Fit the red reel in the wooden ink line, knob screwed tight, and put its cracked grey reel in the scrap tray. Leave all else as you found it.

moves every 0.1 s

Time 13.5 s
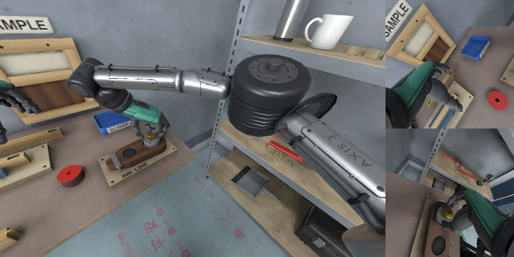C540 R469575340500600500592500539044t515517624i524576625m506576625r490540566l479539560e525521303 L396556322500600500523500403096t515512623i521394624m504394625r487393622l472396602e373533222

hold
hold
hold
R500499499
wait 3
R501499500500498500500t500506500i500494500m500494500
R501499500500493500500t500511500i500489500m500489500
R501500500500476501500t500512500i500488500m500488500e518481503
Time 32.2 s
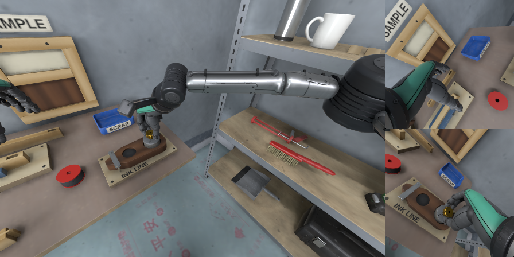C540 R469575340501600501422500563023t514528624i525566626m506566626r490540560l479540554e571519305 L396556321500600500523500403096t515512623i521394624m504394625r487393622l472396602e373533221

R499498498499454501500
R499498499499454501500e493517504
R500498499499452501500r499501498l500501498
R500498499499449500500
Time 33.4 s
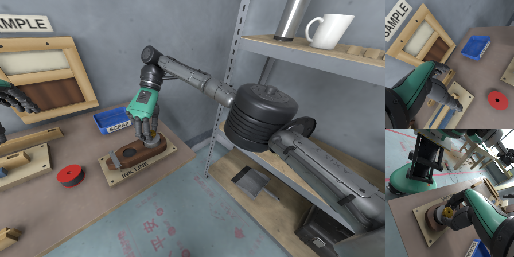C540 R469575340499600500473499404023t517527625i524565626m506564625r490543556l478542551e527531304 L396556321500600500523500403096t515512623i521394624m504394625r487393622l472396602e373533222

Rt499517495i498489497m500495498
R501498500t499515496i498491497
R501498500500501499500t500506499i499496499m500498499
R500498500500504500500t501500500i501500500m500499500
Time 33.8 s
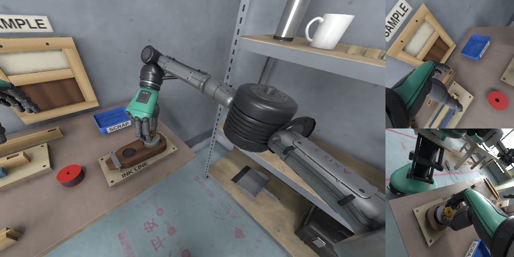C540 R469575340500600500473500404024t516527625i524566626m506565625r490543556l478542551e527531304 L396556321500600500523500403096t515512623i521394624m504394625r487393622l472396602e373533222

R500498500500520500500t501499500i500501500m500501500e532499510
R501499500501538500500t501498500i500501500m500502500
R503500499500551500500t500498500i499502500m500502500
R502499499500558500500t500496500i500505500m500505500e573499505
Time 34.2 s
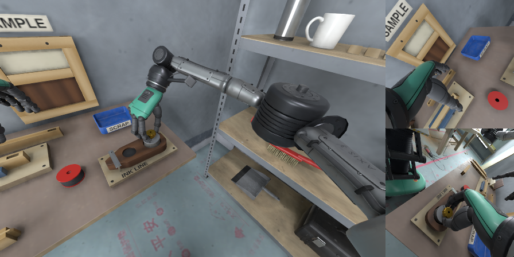C540 R469574340501600501434501425028t516524625i524568626m506567626r490544556l478542551e546532308 L396556321500600500523500403096t515512623i521394624m504394625r487393622l472396602e373533222

R501499499499561500500t499494500i500507500m500508500r500500503l501498503
R500499498500559501500t499496500r500498506l501498506e554484494
R500499498500555501500r500496505e541474491
R500499498500550501500r500498505l500500502
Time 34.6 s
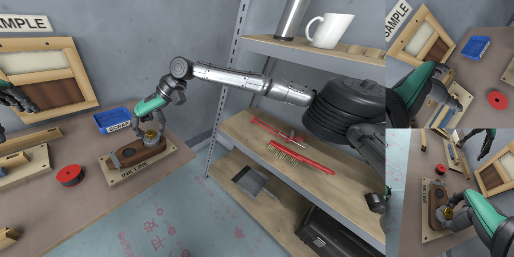C540 R469574340501600500400501498041t516519625i524575626m506575626r490541562l479539556e568525307 L396556321500600500523500403096t515512623i521394624m504394625r487393622l472396602e372533222

R500500499500547501500r500499503l500500502
R500500499500545500500e503468493
R500500499500545500500r500500502l500500502
R500500499500545500500e490490500
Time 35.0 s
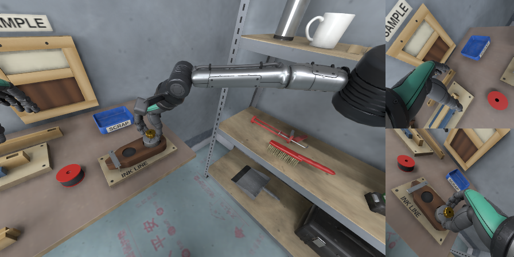C540 R469574340500600500420500559041t515519625i524575626m506575626r490540565l478539558e570513304 L396556321500600500523500403096t515512623i521394624m504394625r487393622l472396602e373533222

R500499500500549499500l500500501
R500500500500555499500
R500499500500561499500
R499499500500563499500e446494501
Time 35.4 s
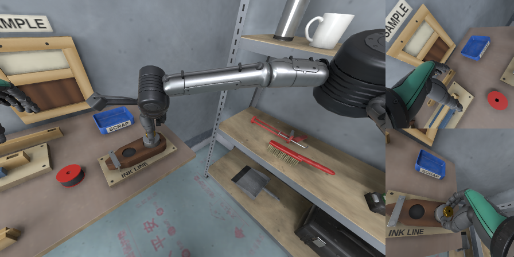C540 R469574340499600500482500598041t515519625i524575626m506575626r490540566l478539559e558511305 L396556321500600500523500403096t515512623i521394624m504394625r487393622l472396602e372533222

R499499500500563498500
R500500500500563498500e441501494
R501501499500563498500
R500499499500563499500
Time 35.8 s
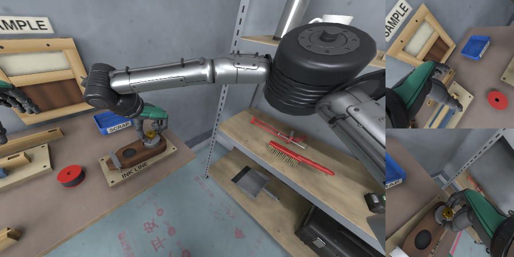C540 R469574341499600501565500576041t515519625i524575626m506575626r490540566l478539559e535512304 L396556322500600500523500403096t515512623i521394624m504394625r487393622l472396602e373533222

R499500498499550499500
R500500498499526499500e480517497
hold
hold
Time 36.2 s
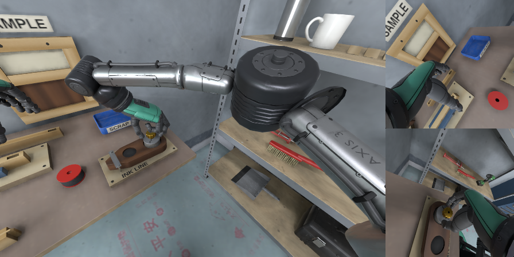C540 R469574340500600500592500539041t515519625i524575626m506575626r490540566l478539559e525518302 L396556321500600500523500403096t515512623i521394624m504394625r487393622l472396602e373533222

R500499500500500500500
hold
hold
R500500499500498500500t500507500i500492500m500494500
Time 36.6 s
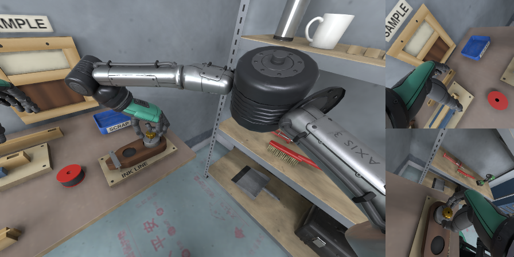C540 R469574340500600500592500539041t515519625i524575626m506575626r490540566l478539559e525518302 L396556321500600500523500403096t515512623i521394624m504394625r487393622l472396602e373533222

R500500499500492500500t500512500i500487500m500488500e504495501
R501500500500472500500t500513500i499487500m500487500e519479502
R501500500500452501500t500502499i499492499m500494499
R501500499499440501500t500505498i499495498m500498498
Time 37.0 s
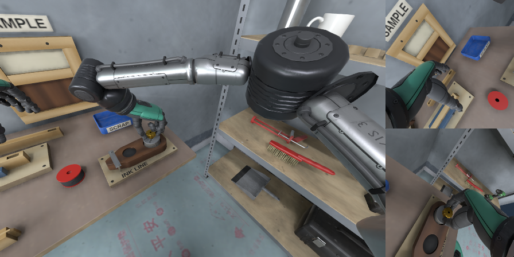C540 R469574340500600501572500569025t516525626i524565627m506565626r490540566l478539559e533512303 L396556321500600500523500403096t515512623i521394624m504394625r487393622l472396602e373533222

R500500499499438501500t500513496i499493497m500496497r500500498l501500499
R500500498500437501500t500519495i498490497m500494498r500500497l501500497
R500499498500437501500t500520495i498488497m500493498r500500497e558503502
R500499498499437501500t500518495m500492497r500500497l501500498
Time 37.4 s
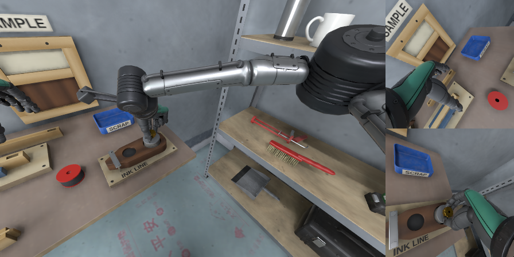C540 R469574340500600500491500600023t516528624i524566626m506566626r490540563l479539557e555511306 L396556321500600500523500403096t515512623i521394624m504394625r487393622l472396602e373533222

R500500498499439501500i498487496r500500497l501501498e547511497
R500500498500444502500i498486496m500490496l500501498
R500499498500450502500t502516495r500500497l500500498
R500499499499453501500l500500498
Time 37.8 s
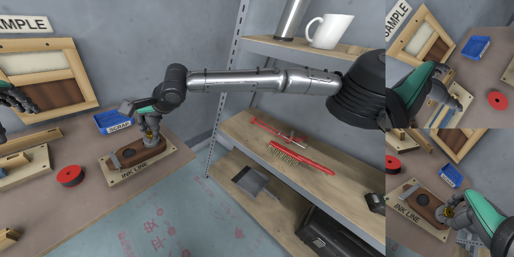C540 R469575340501600501422500563023t513528624i525566626m506567626r490540560l479540554e570517305 L396556321500600500523500403096t515512623i521394624m504394625r487393622l472396602e373533221

R499499499499455501500t504516495r500501497l500501498
R499499499499455501500e495519504
R500499499499453501500
R500498499499450501500t504518495i498489496m499491497r500501499l500501499
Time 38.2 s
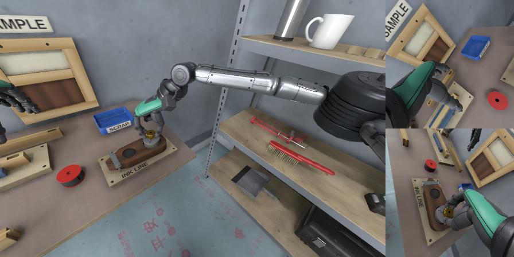C540 R469575340501600501400501503023t514527624i525565626m506565625r490541557l478541552e569525306 L396556321500600500523500403096t515512623i521394624m504394625r487393622l472396602e373533222

R500499499499446501500e461519508
R500499499500442501500
R499498499500440501500t504518495r499501499
R499498500500443500500
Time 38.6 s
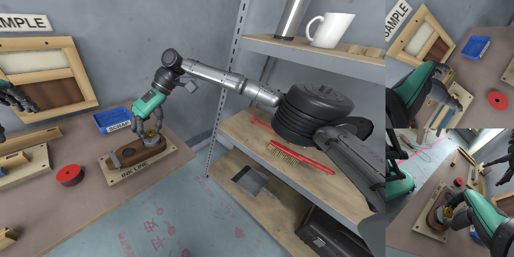C540 R469574340500600500429500430023t515527624i525565626m506565625r490542556l478542551e549531309 L396556321500600500523500403096t515512623i521394624m504394625r487393622l472396602e373533221

R500499500500448500500
R500498499501464500500
R501498499501483499500
hold
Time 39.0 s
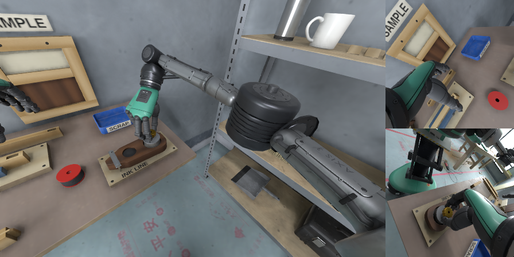C540 R469574340499600500473499404023t517527625i525565626m505564625r490542556l478542551e528531304 L396556321500600500523500403096t515512623i521394624m504394625r487393622l472396602e373533222

Rt500519495m500494498r500501500
Rt500517495i498490497m500495498
R500499500500502500500t500508498i499495499m500497499
R500499500500504500500t501500500i500501500m500500499r500499500
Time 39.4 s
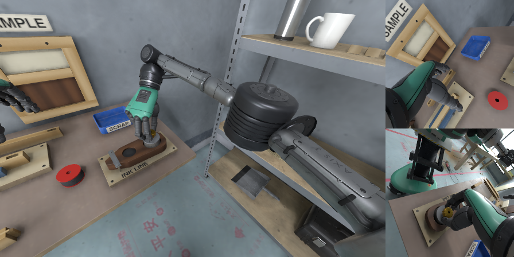C540 R469574340500600499473499404023t516526625i525565626m505564625r490543556l478542551e527531304 L396556321500600500523500403096t515512623i521394624m504394625r487393622l472396602e373533222

R500499500501518499500t501499500i500501500m500501500e528498508
R501499500501537499500t501499500i500502500m500502500
R502500500500551500500t501499500i500502500m500503500e573501512
R502500500500558500500t501497500i500504500m500504500
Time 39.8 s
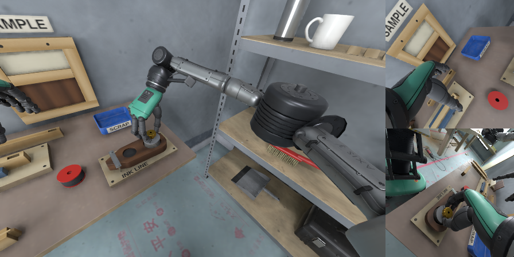C540 R469575340501600501435501424028t516524625i525567626m505566625r490542556l478542551e545531308 L396556321500600500523500403096t515512623i521394624m504394625r487393622l472396602e373533222

R501499499500560500500t500493499i500508499m500508500r500499502l501498502e567493499
R501499498500559501500t499495499i499506499r500499506l500499503
R501499498500556501500t498498500i499504500m501505500r500499506l500498505e543474491
R500499499500551501500r500500503
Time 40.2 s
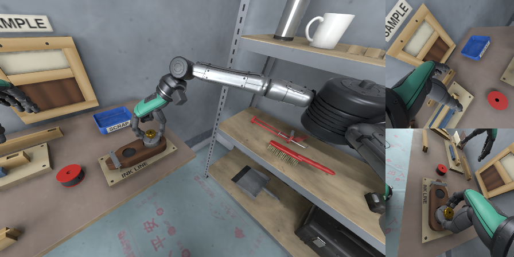C540 R469575340501600500400501497041t516518624i524574625m506574625r490541561l478540555e567525307 L396556321500600500523500403096t515512623i521394624m504394625r487393622l472396602e372533222

R500499499500546501500r500500502l500500502e514465491
R500501499500543500500r500500502l501500502
R501500500500543500500
R500500499500544500500r500500502l500500502e489487499
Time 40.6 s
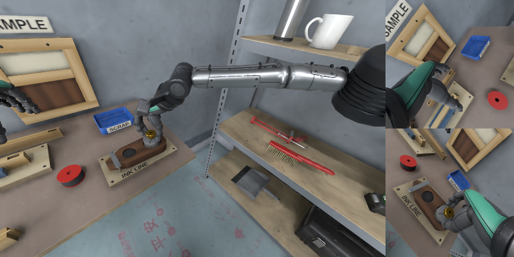C540 R469575340500600500417501557041t515519625i524575626m506575625r490541564l479540558e570512304 L396556321500600500523500403096t515512623i521394624m504394625r487393622l472396602e373533222

R500499499500548500500r500500502l500500502e482497503
R500499500500555499500
R500499501500560499500e455490503
R499500500501562499500
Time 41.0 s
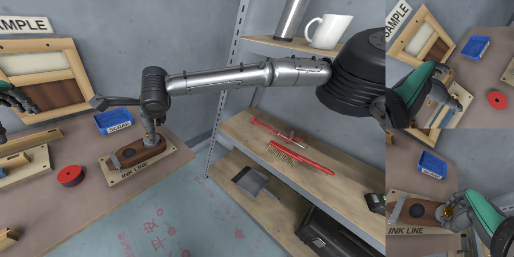C540 R469574340499600499478500598041t515519625i524575626m506575625r490541566l478540560e559510305 L396556321500600500523500403096t515512623i521394624m504394625r487393622l472396602e372533222

R499500500500563498500e441496498
R500498500500564498500
R501499499500564498500e441505491
R500500498500563499500
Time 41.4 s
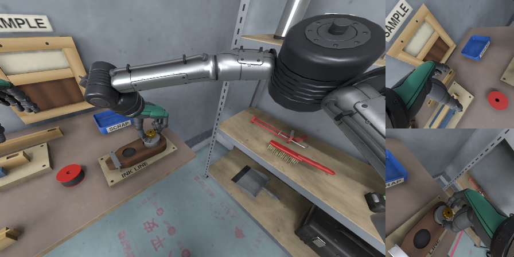C540 R470574340499600501562500578041t515519625i524575626m506575625r490541566l478540560e536510303 L396556321500600500523500403096t515512623i521394624m504394625r487393622l472396602e373533222

R499499498500553499500e459529495
R499501498499530499500
R501501499499511500500
hold
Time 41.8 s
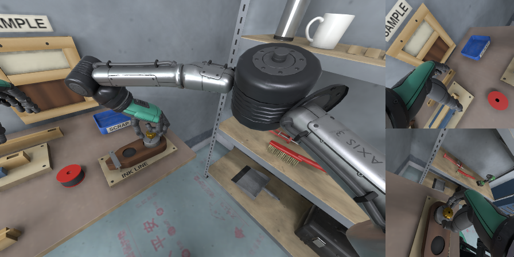C540 R469574340500600501592500539041t515519625i524575626m506575625r490541566l478540560e525517302 L396556321500600500523500403096t515512623i521394624m504394625r487393622l472396602e373533222

hold
R500500499499497500500t500505500i500495500m500496500
R500501500499492500500t500510500i500489500m500490500
R500500501500472500500t500512500i500487500m500488500
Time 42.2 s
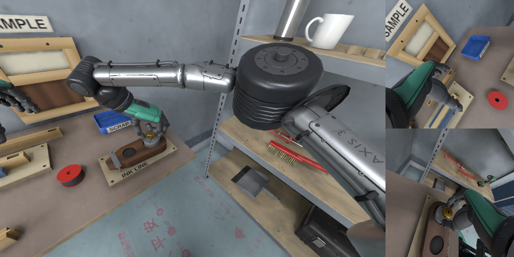C540 R469574340500600500590500543032t515523625i524570626m506570625r490541566l478540560e526517302 L396556321500600500523500403096t515512623i521394624m504394625r487393622l472396602e373533222

R500499500500451500500i500494500
R501499499500440501500t500504498i499499498m500501499l501500499e549482508
R501500499500438501500t500511496i499497498m500499498r500500497l501500498
R500500499500438501500t500516494i498493497m500496497l501500497
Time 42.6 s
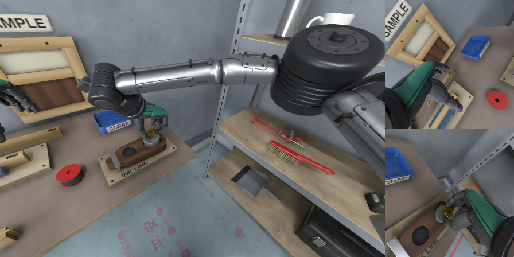C540 R469574340500600500535500594025t516527624i524567625m506566625r490541565l479540559e544511305 L396556321500600500523500403096t515512623i521394624m504394625r487393622l472396602e373533222

R500498499500438501500t500514496i499492498r500500497e557501501
R500498499499438501500t500515496i499490498m500493498r500500497l500500498
R500498499499438501500r500500497l500500498e546511497
R499498499500444502500t500513496i498489497r500500497l500500498
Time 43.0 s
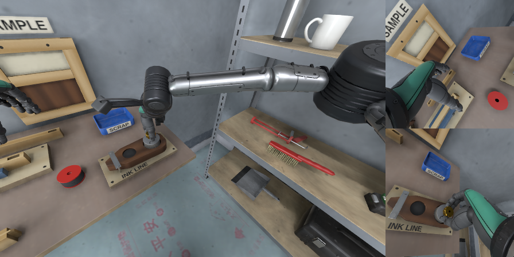C540 R469575340501600500450501586023t515529624i524568626m506567625r490540561l479540556e565514305 L396556321500600500523500403096t515512623i521394624m504394625r487393622l472396602e372533222

R499498499500450502500r500500497l500501498
R499498499499453502500
R499498499499454502500t502514496r500501497l500501498
R499497499499454502500
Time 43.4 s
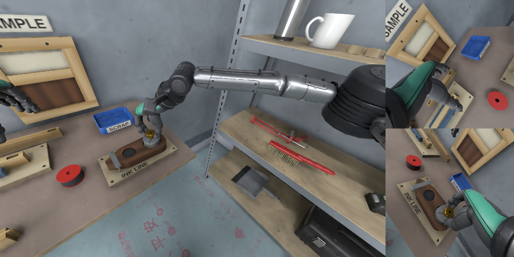C540 R469575340501600500406501534023t514528624i523566625m506566625r490541558l478541553e571522305 L396556321500600500523500403096t515512623i521394624m504394625r487393622l472396602e373533222

R499497499500452501500
R499498499500448501500r500501499l500501498
R499497500500445501500
R499498500500441501500e443508505
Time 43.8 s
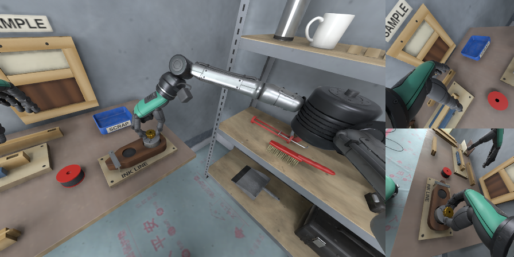C540 R469575340500600500407500464023t515528624i523566625m506566625r490542556l478542551e561532308 L396556321500600500523500403096t515512623i521394624m504394625r487393622l472396602e372533221

R499498499500441500500i499491498r499501499
R499497499500445500500
R499498500500450500500
R499498499500465500500
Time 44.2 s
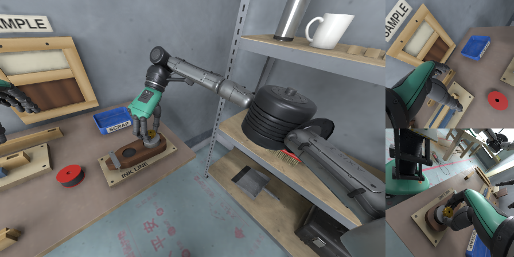C540 R469575340499600499460499409023t516528624i524566626m506565625r490543556l478542550e533532306 L396556321500600500523500403096t515512623i521394624m504394625r487393622l472396602e373533222

R500498499501483499500
hold
hold
R500498500501503499500t499515496i499492498m500496498
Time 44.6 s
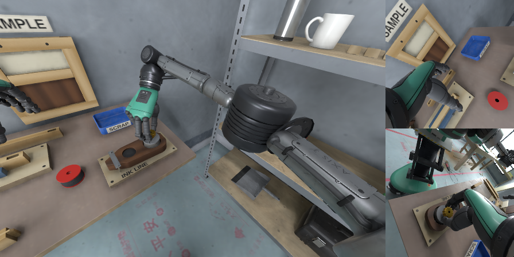C540 R469575340499600500474499403023t517527624i524566626m507565625r490543556l478542550e526531304 L396556321500600500523500403096t515512623i521394624m504394625r487393622l472396602e372533222

R500498500501508499500t499507499i500497499m500498499
R501498500500524499500t500499500i499500500m499500500e538501511
R501498499500540500500i499501500m500501500
R501499499500552500500t501499500i499501500m500502500
